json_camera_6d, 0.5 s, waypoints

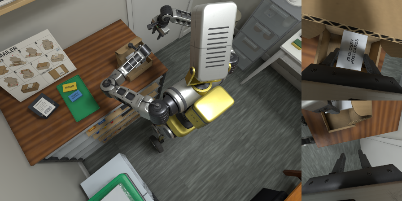R 36 -429 1060, -23 16 96, -65 -76 -3, 40. L -102 -278 1119, -33 2 94, 73 -63 26, 74. Base. Camera 1921, 5 -35 -94
{"right": {"position": [0.036, -0.429, 1.060], "rotation": [-0.727, 0.630, -0.274, -0.649, -0.760, -0.027], "gripper": 0.040}, "left": {"position": [-0.102, -0.278, 1.119], "rotation": [-0.599, -0.777, -0.193, 0.731, -0.629, 0.265], "gripper": 0.074}, "base": [0.000, 0.000, 0.000]}

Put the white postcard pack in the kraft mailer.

{"right": {"position": [0.036, -0.429, 1.060], "rotation": [-0.727, 0.630, -0.274, -0.649, -0.761, -0.027], "gripper": 0.040}, "left": {"position": [-0.108, -0.247, 1.191], "rotation": [-0.599, -0.777, -0.193, 0.731, -0.629, 0.265], "gripper": 0.070}, "base": [0.000, 0.000, 0.000]}
